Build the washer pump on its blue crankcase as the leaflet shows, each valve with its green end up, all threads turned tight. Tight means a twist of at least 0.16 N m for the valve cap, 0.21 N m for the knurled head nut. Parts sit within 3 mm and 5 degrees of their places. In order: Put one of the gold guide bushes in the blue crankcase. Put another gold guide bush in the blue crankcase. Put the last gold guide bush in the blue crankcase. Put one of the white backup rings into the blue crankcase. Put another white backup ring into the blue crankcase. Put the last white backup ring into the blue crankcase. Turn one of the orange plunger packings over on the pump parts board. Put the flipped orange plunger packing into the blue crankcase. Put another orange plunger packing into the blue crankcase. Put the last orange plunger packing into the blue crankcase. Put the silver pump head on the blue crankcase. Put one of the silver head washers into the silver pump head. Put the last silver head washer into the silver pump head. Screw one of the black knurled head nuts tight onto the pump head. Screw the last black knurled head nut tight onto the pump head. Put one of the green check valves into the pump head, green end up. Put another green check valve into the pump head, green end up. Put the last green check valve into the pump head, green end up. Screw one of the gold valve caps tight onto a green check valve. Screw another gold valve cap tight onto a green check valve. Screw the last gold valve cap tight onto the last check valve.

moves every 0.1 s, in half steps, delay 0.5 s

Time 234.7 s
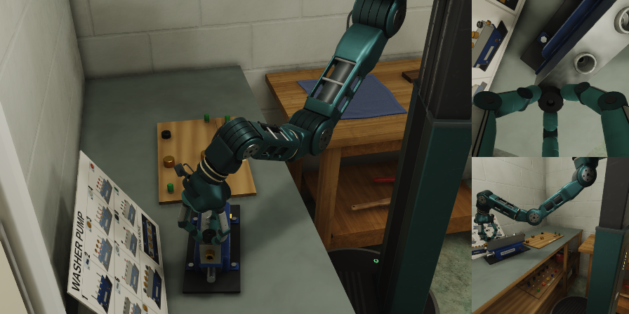C535 R483695457500600500598500519027t500479652i520511652m481511652e540663506

R500502500500514500500t500517492i480488488m521488488
R500500500500526500500t500519491i477487486m523487486
R500500500500534500500t500522488i474485482m527485482
R500500500500536500500t500525486i470483478m530483478
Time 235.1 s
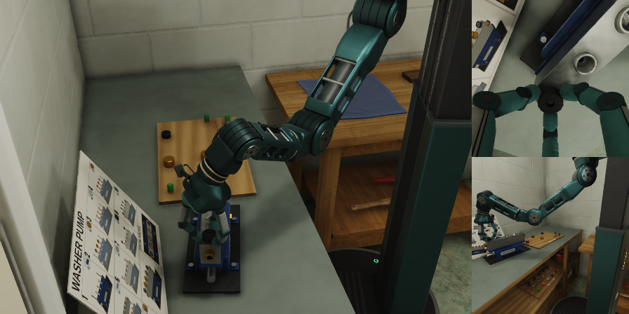C535 R483695457500600500598500519026t500479652i518510652m482511652e540664506

R500500500500534500500m531482478
R500498500500534500500t500525485i469482477m531482477
R500498500500534500500t500526485m532482476
R500498500500536500500i468482476
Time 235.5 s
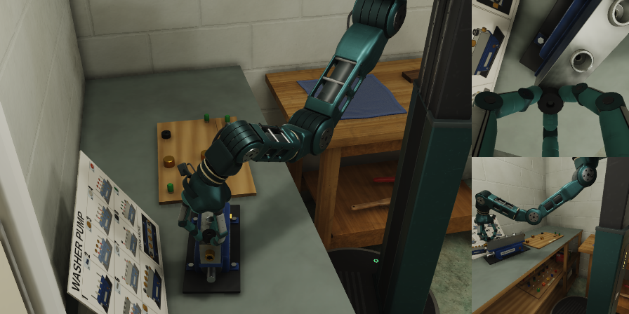C535 R483696457500600500600500499023t500481651i517510651m483510651e540662504

R500498500500536500500t500527484i467481475m533481475
R500498500500534500500m534481474
R500498500500534500500t500529482i465480472m535480471
R500498500500534500500t500530481i464480471m536480470
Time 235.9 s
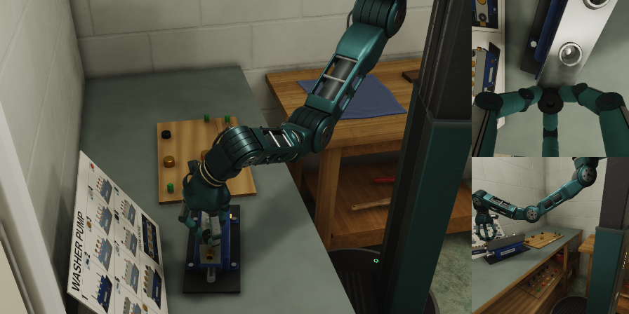C535 R483696457500600500597500476022t500481651i517510651m483510651e539658501

R500498500500534500500m536480471
R500498500500536500500
R500498500500536500500
R500498500500536500500
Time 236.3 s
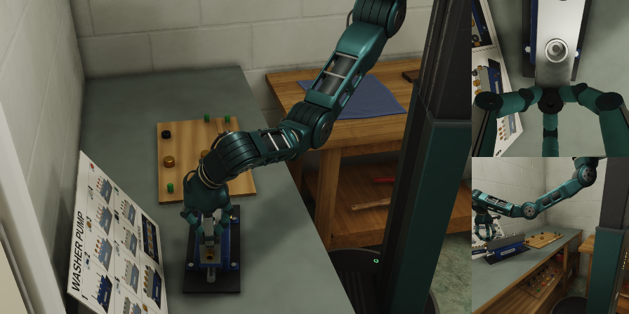C535 R482696457500600500588500452022t500481651i517510651m483510651e538653499

R500498500500524500500
hold
hold
Rt500524486i470483478m530483478
